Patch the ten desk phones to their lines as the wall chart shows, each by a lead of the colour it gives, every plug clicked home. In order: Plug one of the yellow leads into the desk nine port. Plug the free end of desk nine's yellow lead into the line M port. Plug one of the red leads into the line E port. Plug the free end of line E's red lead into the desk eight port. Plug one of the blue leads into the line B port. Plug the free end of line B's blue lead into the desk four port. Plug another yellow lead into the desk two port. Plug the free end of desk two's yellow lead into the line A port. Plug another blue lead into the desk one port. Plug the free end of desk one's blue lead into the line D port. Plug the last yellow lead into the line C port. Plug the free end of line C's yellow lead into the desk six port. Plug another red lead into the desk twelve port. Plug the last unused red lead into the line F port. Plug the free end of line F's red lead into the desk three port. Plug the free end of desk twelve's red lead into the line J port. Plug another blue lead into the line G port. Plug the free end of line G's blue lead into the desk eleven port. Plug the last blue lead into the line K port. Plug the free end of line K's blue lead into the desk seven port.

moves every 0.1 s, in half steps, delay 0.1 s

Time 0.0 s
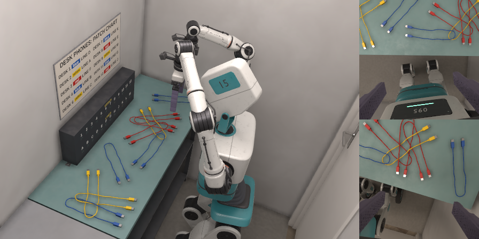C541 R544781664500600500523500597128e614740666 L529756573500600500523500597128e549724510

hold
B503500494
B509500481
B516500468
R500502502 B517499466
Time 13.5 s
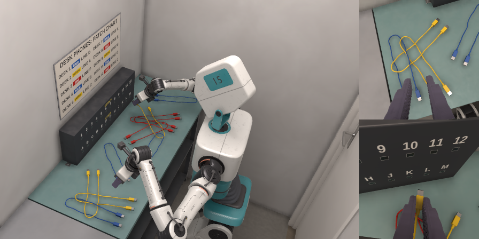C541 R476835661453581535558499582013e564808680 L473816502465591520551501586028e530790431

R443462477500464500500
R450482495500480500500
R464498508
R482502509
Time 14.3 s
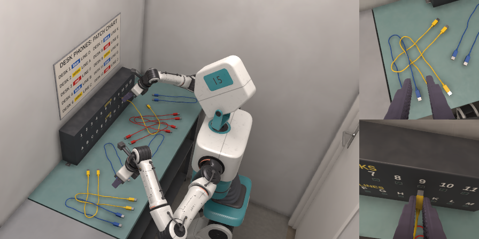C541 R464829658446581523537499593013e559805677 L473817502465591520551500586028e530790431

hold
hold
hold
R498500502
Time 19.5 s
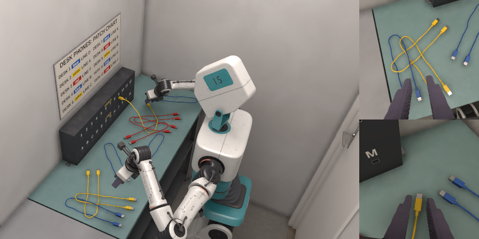C541 R498859692470582549585500552028e586814688 L473817502465591520551500586028e530790431

R500530500e504508499
R500520500e502506498
Re502500500
R500502500
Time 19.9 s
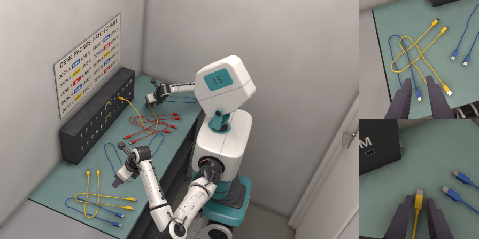C541 R498864692471582549586500552028e587815687 L473816502465591520551500586028e530790431

hold
R500500500500500500472
hold
hold
hold
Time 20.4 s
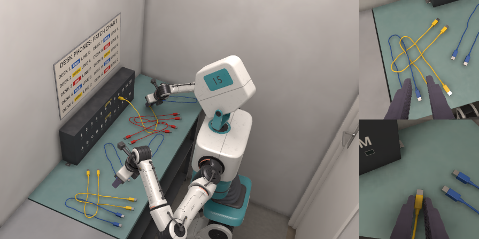C541 R498863692470582549585500552013e587815687 L473817502465591520551500586028e530790431

hold
hold
R498476500
R496454497500496500500
R481448492500476500500
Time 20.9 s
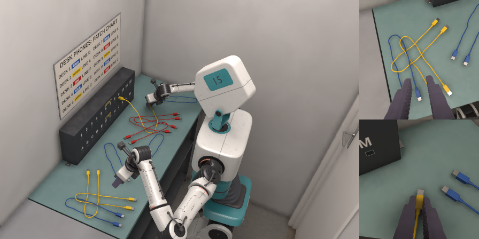C541 R498860692470582549585500552013e587814688 L473817502465591520551500586028e530790431

R466454488500454500500
R456468484500438500500
R451482481500434500500
R445492490500442500500
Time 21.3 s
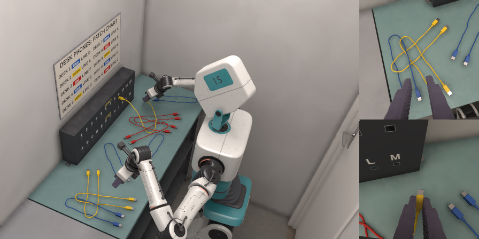C541 R490852689455582535561499580013e590810689 L473817502465591520551500586028e530790431

R441496499502456502500
R448500507502476502500
R462502509
R480502507
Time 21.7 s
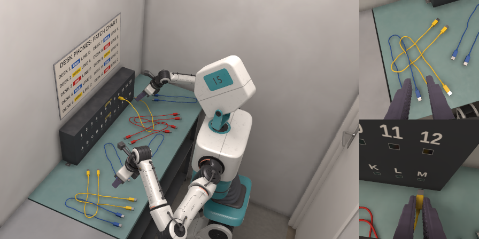C541 R478851689447582522537499593013e586811688 L473817502465591520551501586028e530790431

hold
R500500500500500500500
hold
hold
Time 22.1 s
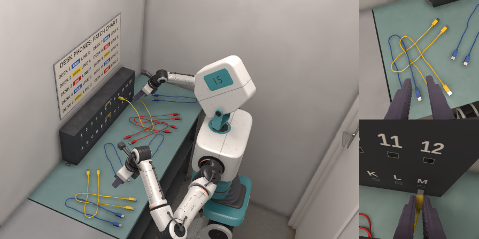C541 R477851690447582522537499593013e585811688 L473817502465591520551500586028e530790431

R498500502
R495500503
R491502504
R489500504
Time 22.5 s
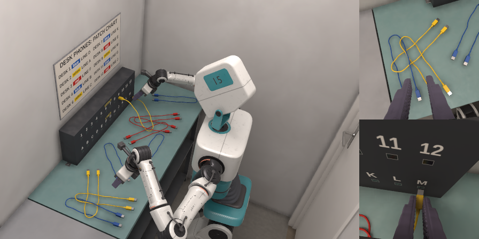C541 R476851690447582522537499593013e584812687 L473817502465591520551500586028e530790431

R489500504
R491500504
R489500504
R487502506
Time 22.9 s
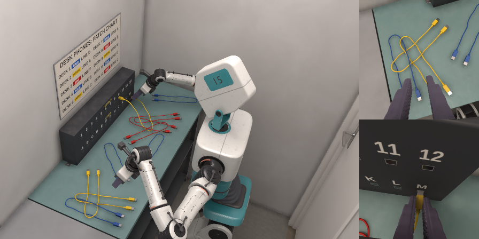C541 R474851691447582522537499593013e582812687 L473816502465591520551500586028e530790431

R484502507
R484502507
R482502509
R480502510e490494498
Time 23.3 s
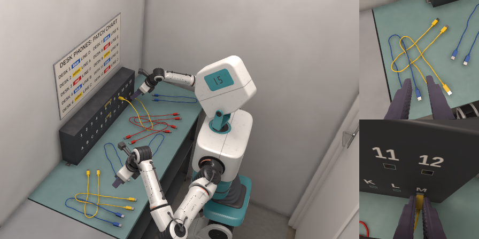C541 R472851692448582521537499593013e580812686 L473816502465591520551501586028e530790431

R482502509
R480502509
hold
R480502509
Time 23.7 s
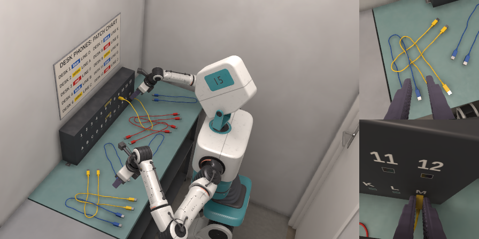C541 R472851692449583521537499593013e579811686 L473816502464591520551501586028e530790431

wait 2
R491502504503500505510
R500502500503500505515
R500502500501500504500
R502500498
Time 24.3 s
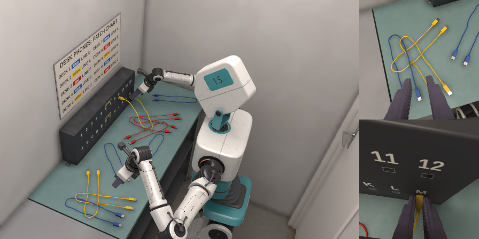C541 R472851692448583522537499593025e580811686 L473817502465591520551500586028e530790431

hold
R502496500
R511482496
R518460489500498500500
